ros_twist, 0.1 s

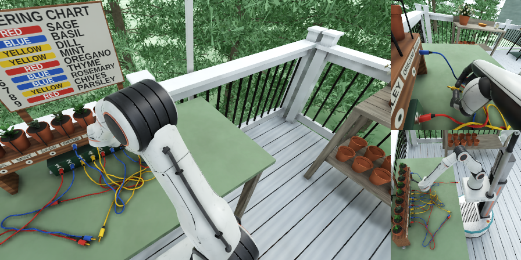R 620 -38 39, 37 -22 -90, -51 -86 0, 0, tips 24 59 154, 26 86 156, 9 64 89, -15 61 79, -32 60 72. Base. Head -33 44. Camera 11 112 721, 61 -39 -69, -54 -84 0

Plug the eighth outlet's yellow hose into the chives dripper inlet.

twist: {linear: {x: -0.021, y: 0.138, z: 0.176}, angular: {x: -0.15, y: 0.05, z: 0.37}}
gripper: {position: 0.000}
thumb: {thumb_x: 0.001, thumb_y: 0.015, thumb_z: -0.005}
index: {index_x: 0.005, index_y: -0.020, index_z: -0.005}
middle: {middle_x: 0.000, middle_y: 0.000, middle_z: 0.000}
ring: {ring_x: 0.000, ring_y: 0.000, ring_z: 0.000}
little: {little_x: 0.000, little_y: 0.000, little_z: 0.000}
cmd_vel: {linear: {x: 0.000, y: 0.000}, angular: {z: 0.00}}
head: {pan: 0.00, tilt: 0.00}
